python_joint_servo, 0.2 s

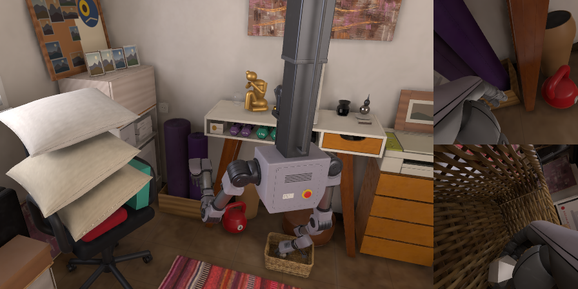R joints -5 3 50 74 -36 -148, 290 -176 27, 45 -7 -89, 16 99 0, 38, tips 14 19 124, 23 71 125, 5 73 125, -12 43 55, -28 41 50. L joints 18 17 108 27 -97 2, 512 316 464, -19 -10 -98, -97 16 18, 96, tips 15 12 123, 26 -105 124, 5 -106 125, -16 -106 122, -40 -102 103. Torso joints 10. Base. Camera -1109 583 1534, 89 -20 -42, -21 -98 1
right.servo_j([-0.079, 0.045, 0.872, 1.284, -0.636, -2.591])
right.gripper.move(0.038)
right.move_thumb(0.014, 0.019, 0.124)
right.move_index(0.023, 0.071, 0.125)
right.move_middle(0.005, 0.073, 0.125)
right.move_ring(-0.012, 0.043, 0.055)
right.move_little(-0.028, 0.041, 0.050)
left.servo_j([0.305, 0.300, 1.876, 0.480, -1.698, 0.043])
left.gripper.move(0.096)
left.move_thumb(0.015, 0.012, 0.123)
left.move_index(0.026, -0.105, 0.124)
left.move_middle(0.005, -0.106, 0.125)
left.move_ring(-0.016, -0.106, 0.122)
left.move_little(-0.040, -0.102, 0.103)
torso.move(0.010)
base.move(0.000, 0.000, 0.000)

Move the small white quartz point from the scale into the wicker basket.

right.servo_j([-0.076, 0.046, 0.867, 1.286, -0.636, -2.592])
right.gripper.move(0.039)
right.move_thumb(0.013, 0.018, 0.124)
right.move_index(0.023, 0.072, 0.125)
left.servo_j([0.306, 0.299, 1.875, 0.479, -1.698, 0.043])
